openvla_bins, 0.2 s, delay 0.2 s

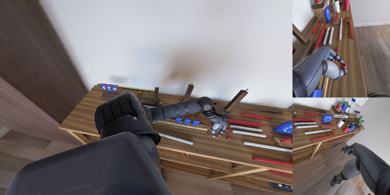R 502 297 146, 0 70 72, 94 -24 24, 96, tips 15 -12 123, 21 106 124, 4 106 125, -13 107 122, -28 104 102. L 404 216 559, 0 95 30, -98 6 -17, 8, tips 15 -30 124, 16 -61 125, 7 -45 62, -10 -43 56, -22 -41 51. Base. Head 70 46. Camera 1488, 0 -70 -72

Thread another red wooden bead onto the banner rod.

128 128 128 128 128 128 255 128 128 128 128 128 128 128 128 128 128 128 128 128 128 128 90 104 135 137 115 131 0 128 128 128 128 128 128 128 128 128 128 128 128 128 128 128 128 128 128 128 128
